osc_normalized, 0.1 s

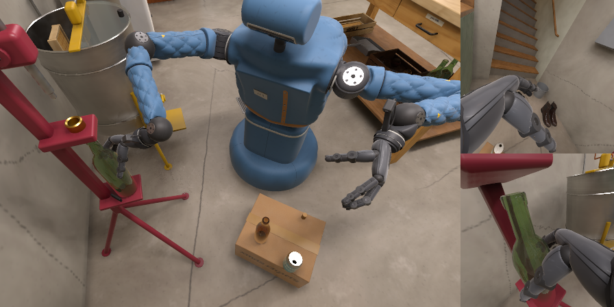R 789 -327 722, 69 -20 -69, -27 -96 0, 93, tips 17 -8 123, 28 101 125, 6 102 125, -17 100 122. L 602 305 849, 48 -73 -48, -81 -58 8, 96, tips 17 13 122, 29 -106 123, 6 -107 125, -18 -107 121. Camera 978 212 1353, -52 -28 -81, -47 88 -1

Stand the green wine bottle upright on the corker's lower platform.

[-0.019, 0.005, -0.005, 0.000, 0.000, 0.000, -1.00, -0.001, -0.016, -0.003, 0.002, 0.019, -0.002, 0.000, 0.020, 0.000, -0.002, 0.018, 0.000, 0.025, 0.037, -0.141, 0.024, 0.028, 0.022, -1.00, 0.000, 0.000, 0.000, 0.000, 0.000, 0.000, 0.000, 0.000, 0.000, 0.000, 0.000, 0.000]
